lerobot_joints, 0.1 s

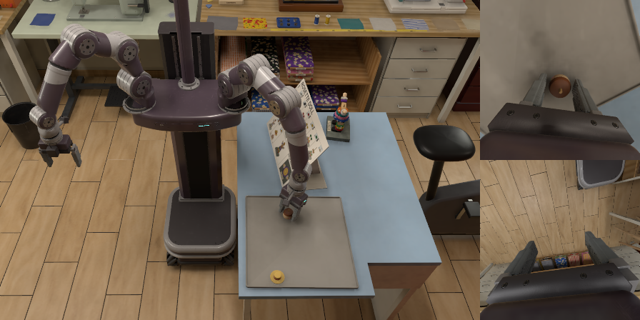R joints 43 8 37 96 0 39 -43, 323 -432 248, 0 0 -100, 0 100 0, 94. L joints 38 43 47 70 33 21 69, 401 403 33, 14 -13 -98, -67 -74 0, 52. Torso joints 813. Base. Camera 1305 183 1374, -66 2 -75, 1 100 1
{"right_j1.pos": 43.0, "right_j2.pos": 8.5, "right_j3.pos": 36.6, "right_j4.pos": 95.9, "right_j5.pos": 0.0, "right_j6.pos": 39.0, "right_j7.pos": -43.0, "right_grip.pos": 100, "left_j1.pos": 38.4, "left_j2.pos": 43.5, "left_j3.pos": 47.0, "left_j4.pos": 69.6, "left_j5.pos": 32.6, "left_j6.pos": 21.2, "left_j7.pos": 68.8, "left_grip.pos": 55, "t1.pos": 812.8, "forward.pos": 0.0, "left.pos": 0.0, "turn_left.pos": 0.0}

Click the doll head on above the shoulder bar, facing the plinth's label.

{"right_j1.pos": 43.0, "right_j2.pos": 8.5, "right_j3.pos": 36.6, "right_j4.pos": 95.9, "right_j5.pos": 0.0, "right_j6.pos": 39.0, "right_j7.pos": -43.0, "right_grip.pos": 100, "left_j1.pos": 38.5, "left_j2.pos": 43.7, "left_j3.pos": 46.9, "left_j4.pos": 69.4, "left_j5.pos": 32.4, "left_j6.pos": 21.2, "left_j7.pos": 68.9, "left_grip.pos": 31, "t1.pos": 812.8, "forward.pos": 0.2, "left.pos": 0.0, "turn_left.pos": 0.0}
